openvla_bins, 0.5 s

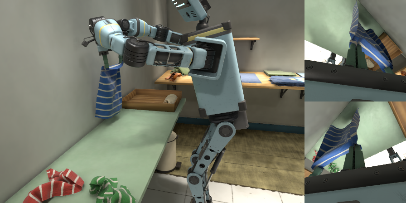R -184 -242 1304, -3 99 12, 70 -7 71, 2. L -241 -191 1150, 9 86 50, -20 -47 86, 2. Base. Camera 548, -3 -95 -32

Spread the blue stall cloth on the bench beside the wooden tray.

151 168 146 127 126 123 10 151 169 147 127 131 125 3 128 128 128
